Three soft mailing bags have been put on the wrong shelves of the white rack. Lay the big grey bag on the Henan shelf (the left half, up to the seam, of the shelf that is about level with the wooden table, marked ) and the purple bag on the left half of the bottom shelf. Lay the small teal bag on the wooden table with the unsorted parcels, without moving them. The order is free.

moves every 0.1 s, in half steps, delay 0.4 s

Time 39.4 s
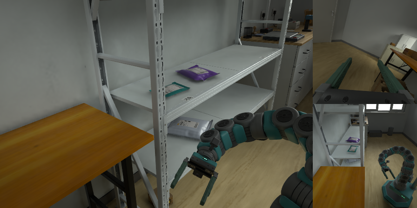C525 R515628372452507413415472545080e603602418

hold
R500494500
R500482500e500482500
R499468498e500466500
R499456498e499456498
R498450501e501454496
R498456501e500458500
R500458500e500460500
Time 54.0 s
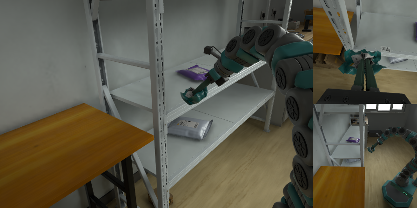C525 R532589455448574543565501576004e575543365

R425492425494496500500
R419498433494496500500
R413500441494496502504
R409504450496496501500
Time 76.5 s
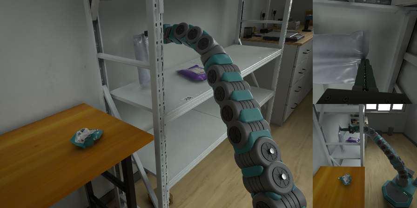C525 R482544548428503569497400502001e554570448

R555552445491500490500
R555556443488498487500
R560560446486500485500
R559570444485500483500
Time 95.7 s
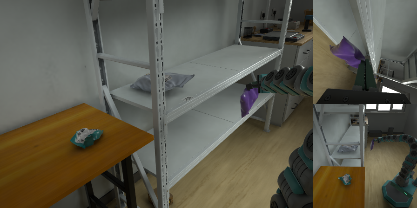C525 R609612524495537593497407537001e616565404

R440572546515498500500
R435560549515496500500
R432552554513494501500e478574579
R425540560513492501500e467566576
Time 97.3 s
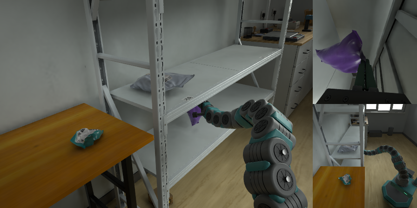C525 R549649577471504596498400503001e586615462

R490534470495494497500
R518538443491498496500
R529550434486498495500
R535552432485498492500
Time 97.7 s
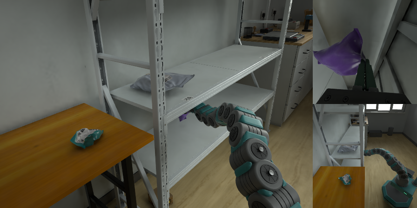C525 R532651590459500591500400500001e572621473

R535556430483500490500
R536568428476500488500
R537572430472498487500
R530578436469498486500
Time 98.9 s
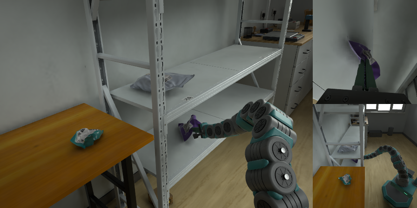C525 R547692554463548579479413544002e593615460

hold
hold
hold
hold
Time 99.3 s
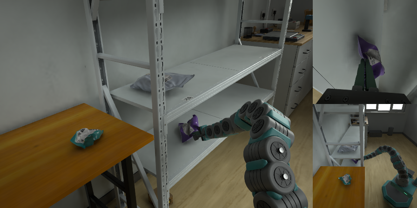C525 R547696553464555576477416549002e592614461

hold
hold
R499498498500500500540
R499498498500500500540
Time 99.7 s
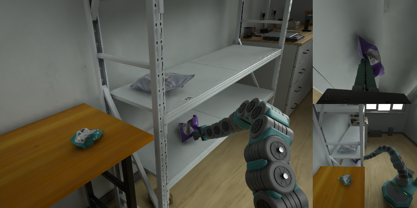C525 R547696553464555576477416549001e592614461

R500498500500500500540
R498498501500500500540
R498498499500500500532
hold
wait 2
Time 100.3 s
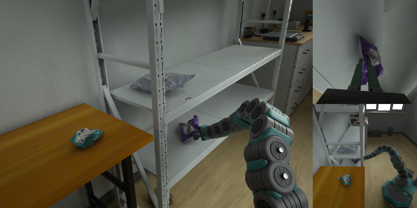C525 R547696553464555576477416549021e592614461

hold
hold
R500498494
R510496476
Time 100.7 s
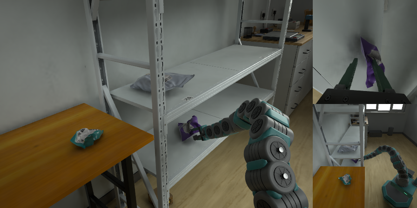C525 R547696553464555576477416550044e592614461

R519492455
R529490438
R534490426
R536484426
R533478424
R532470427e537462446
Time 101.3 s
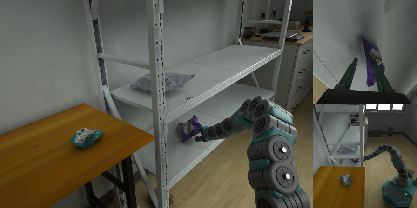C525 R550695546465555576477416549044e596609457

R531468433e533462447
R522472446
R515480463
R505490480
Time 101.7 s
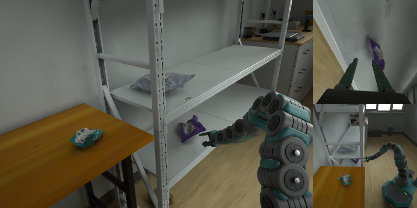C525 R558691530465554576477416549044e604602446

hold
R500498500
hold
hold
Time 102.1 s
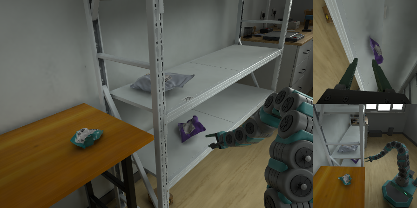C525 R563686519465554576477416549044e608597438

hold
hold
hold
hold
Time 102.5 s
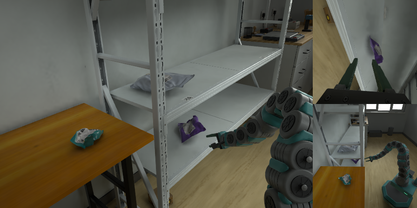C525 R563686519464555576477416550044e609597438

hold
hold
hold
hold
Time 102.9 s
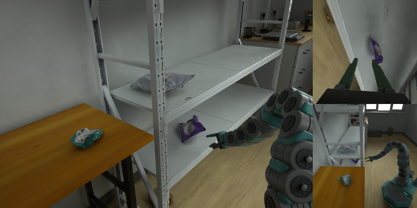C525 R563686519464555576477416550044e609597438

hold
hold
hold
hold
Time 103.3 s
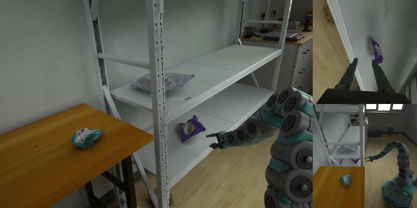C525 R563686519464555576477416550044e609597438

done
